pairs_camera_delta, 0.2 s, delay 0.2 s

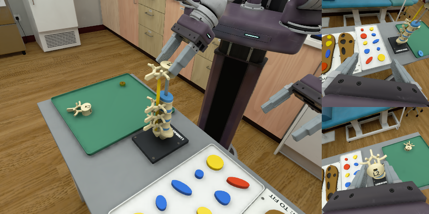R 19 -109 515, -61 77 17, -53 -56 63, 48. L 293 32 491, -76 62 20, -28 -58 76, 94. Base. Camera 532, 6 -77 -63

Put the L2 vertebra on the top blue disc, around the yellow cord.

R: position x=+0 y=+4 z=+3 grip=-3 | L: position x=+0 y=+0 z=+0 rotation rx=-0.1 ry=+0.0 rz=+0.0 | base forward=+0 left=+0 turn_left=+0.0
